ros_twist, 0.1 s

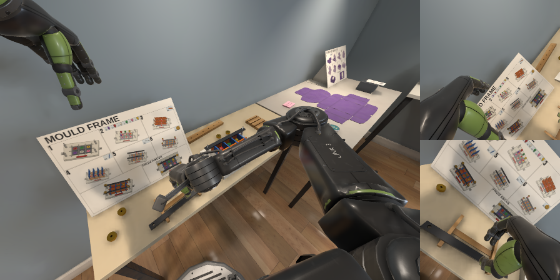R 371 -10 80, -1 -1 -100, 91 42 -1, 30, tips 15 24 124, 24 70 125, 7 69 125, -10 40 66, -21 39 60. L 443 128 424, 0 0 -100, -100 0 0, 96, tips 15 12 123, 21 -106 124, 4 -106 125, -13 -107 122, -28 -104 102. Base. Camera 102 -24 547, 70 -22 -68, -29 -96 0

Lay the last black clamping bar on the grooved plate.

right_twist: {linear: {x: -0.013, y: 0.022, z: -0.076}, angular: {x: 0.00, y: 0.00, z: 0.00}}
right_gripper: {position: 0.030}
right_thumb: {thumb_x: 0.000, thumb_y: 0.000, thumb_z: 0.000}
right_index: {index_x: 0.000, index_y: 0.000, index_z: 0.000}
right_middle: {middle_x: 0.000, middle_y: 0.000, middle_z: 0.000}
right_ring: {ring_x: 0.000, ring_y: 0.000, ring_z: 0.000}
right_little: {little_x: 0.000, little_y: 0.000, little_z: 0.000}
left_twist: {linear: {x: 0.000, y: 0.003, z: 0.000}, angular: {x: 0.00, y: 0.00, z: 0.00}}
left_gripper: {position: 0.096}
left_thumb: {thumb_x: 0.000, thumb_y: 0.000, thumb_z: 0.000}
left_index: {index_x: 0.000, index_y: 0.000, index_z: 0.000}
left_middle: {middle_x: 0.000, middle_y: 0.000, middle_z: 0.000}
left_ring: {ring_x: 0.000, ring_y: 0.000, ring_z: 0.000}
left_little: {little_x: 0.000, little_y: 0.000, little_z: 0.000}
cmd_vel: {linear: {x: 0.000, y: 0.000}, angular: {z: 0.00}}
